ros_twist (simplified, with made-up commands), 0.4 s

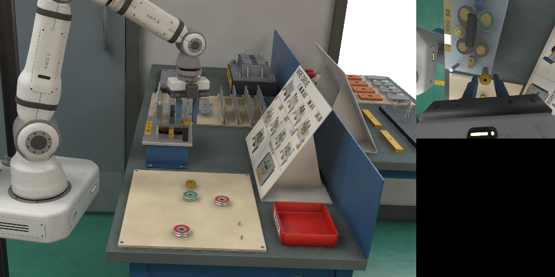R 425 194 134, 0 -1 -100, 90 43 0, 35. Base. Camera 641 -1261 685, -10 92 -38, 99 13 6

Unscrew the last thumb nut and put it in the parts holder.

twist: {linear: {x: 0.001, y: 0.001, z: 0.002}, angular: {x: 0.01, y: -0.02, z: -2.15}}
gripper: {position: 0.035}
cmd_vel: {linear: {x: 0.000, y: 0.000}, angular: {z: 0.000}}
